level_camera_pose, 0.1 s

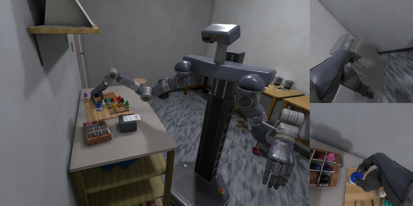R -383 525 1056, 0 100 0, -100 0 -4, 13, tips 15 31 124, 23 57 125, 7 59 125, -10 41 57, -22 41 52. L 443 508 453, -12 98 -16, 58 20 79, 96, tips 15 12 123, 21 -106 124, 4 -106 125, -13 -107 122, -28 -104 102. Base. Camera 680, 1 44 90, 100 -3 0
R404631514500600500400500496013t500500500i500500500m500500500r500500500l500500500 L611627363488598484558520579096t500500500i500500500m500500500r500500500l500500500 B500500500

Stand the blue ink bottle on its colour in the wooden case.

R405628499500600500400500507001t501519494i498490496m499491496r499501499
